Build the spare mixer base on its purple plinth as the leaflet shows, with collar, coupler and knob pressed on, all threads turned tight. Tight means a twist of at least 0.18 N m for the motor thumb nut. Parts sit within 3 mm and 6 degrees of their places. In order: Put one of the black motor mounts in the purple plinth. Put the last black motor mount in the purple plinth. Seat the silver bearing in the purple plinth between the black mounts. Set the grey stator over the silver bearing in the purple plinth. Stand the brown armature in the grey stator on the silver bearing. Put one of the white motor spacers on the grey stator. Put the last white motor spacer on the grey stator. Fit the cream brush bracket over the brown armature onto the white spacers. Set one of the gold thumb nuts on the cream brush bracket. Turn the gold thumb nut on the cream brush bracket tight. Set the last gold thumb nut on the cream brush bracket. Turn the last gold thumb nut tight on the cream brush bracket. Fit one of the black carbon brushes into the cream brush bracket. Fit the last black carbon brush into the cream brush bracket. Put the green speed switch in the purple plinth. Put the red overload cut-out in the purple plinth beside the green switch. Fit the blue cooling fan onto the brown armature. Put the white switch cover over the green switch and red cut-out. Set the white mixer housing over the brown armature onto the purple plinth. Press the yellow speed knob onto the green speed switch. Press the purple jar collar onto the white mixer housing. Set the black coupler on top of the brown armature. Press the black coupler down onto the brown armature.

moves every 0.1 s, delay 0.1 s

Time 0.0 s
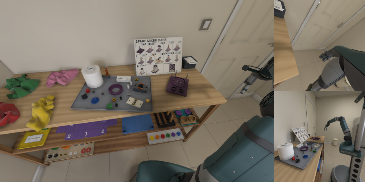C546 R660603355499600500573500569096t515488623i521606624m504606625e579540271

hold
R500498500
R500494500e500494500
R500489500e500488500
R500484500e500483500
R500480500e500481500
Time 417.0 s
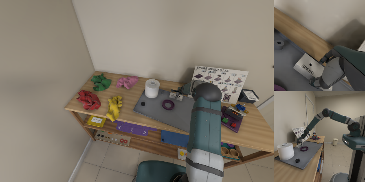C546 R598686412492599507542497591026t515518624i515575626m506544567e573578317

R499500501497490493500
R499500501496487491500
R498500501497486490500
R498500501498488491500
R498500500498490493500
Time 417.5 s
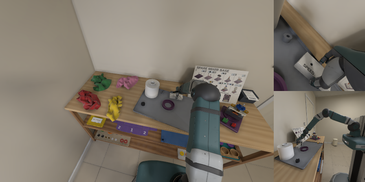C546 R597686413505600501522498597026t515518624i515575626m506544565e573578317

R499500500499494496500
hold
hold
R500500500500500500500t500505499i501495499m500501499
Rt500502500i500498500m500500499
Rt500499500i500501500m500499500
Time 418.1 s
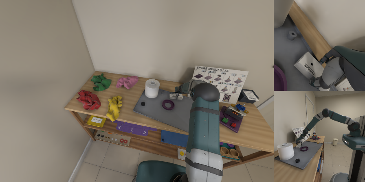C546 R597686413510599500515498599026t515518624i515575626m506544565e572578317

Rt500497500i500503500m500499501
Rt500495500i500505500
Rt500491500i500509500m500500504
Rt500494500i500506500m500500506
Rm500500506
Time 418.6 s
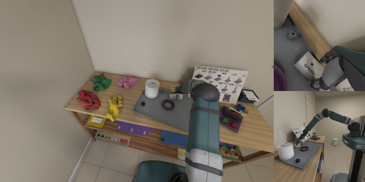C546 R597686413510599500515498599035t515512624i515581626m506543566e572578317

Rm500500505
hold
hold
hold
R500490500
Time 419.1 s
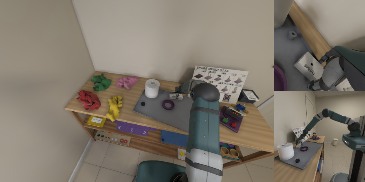C546 R597686413510599500515498599040t515509624i515584626m506543574e572578317

R500482500
R500486499
hold
hold
hold
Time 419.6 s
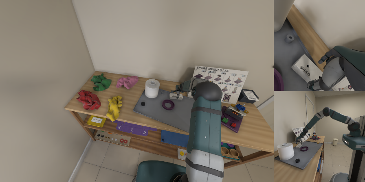C546 R597681412510599500515498599040t515509624i515584626m506543574e572575316

hold
Rt500498501i501503501m500500505
Rt500491501i503510501m499505523
Rt500484500i506517499m498527543
Rt500483498i506516498m498552543
Rt500488498i505511498m499555525
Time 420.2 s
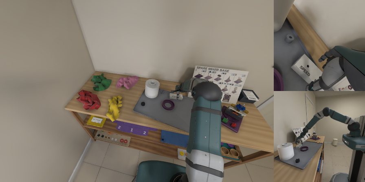C546 R597681412510599500515498599058t515500625i518595626m505549600e572575316

Rm503534506
Rm502516500
Ri501500500
hold
hold
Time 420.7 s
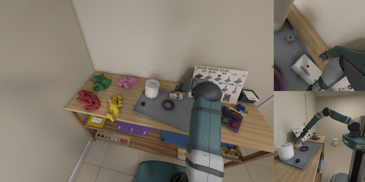C546 R597681412510599500515498599096t515488623i524605624m506606626e572575316

R499493501t500513502i500492501m500492500
R498486501t500517502i500487501m500489500
R497488501t500514501i500490500m500489500
R498493501t500510499i500495498m501489499
R499497501t500509500i500493499m501489500
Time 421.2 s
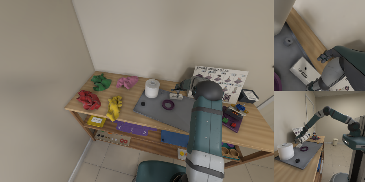C546 R596677413510599501515498599073t515504625i524592626m506594626e571573315

Rt500505500i500489500m500489500
Rt500504500i500495500m500495500
Ri500496500m500496500
Rt500502500i500499500
R500501500t500499500i501500500m500499500
R501507500500501500500t501506500i500497500m500497500
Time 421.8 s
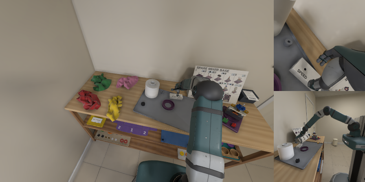C546 R596676413510599501515498599055t515512624i524582626m507581625e571573315

R502514500t501500500i500500499m500499500
R503517500t500507499i499496499m500496499
R502516500t500498500i500500501m500501500
R501515499i500500501
R501514500
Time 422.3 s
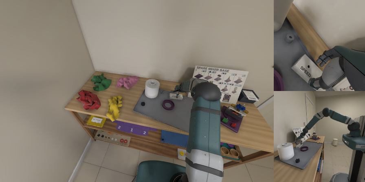C546 R597683413510600500516498599048t515516624i523580625m507579625e572577317

R500509500
hold
hold
hold
Rt500505500i500495500m500495500
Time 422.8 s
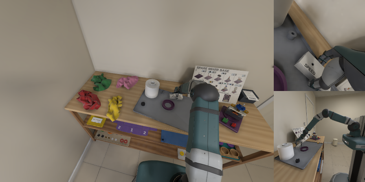C546 R597687413510600500516498599052t515513625i524580626m507581625e572579318

hold
Rt500505500i500495500m500495500
Rt500505500i500494500m500495500
Rt499500500i500498500m500499500
Rt500509499i500495499m500496499
Rt501519496i499492498m500493497
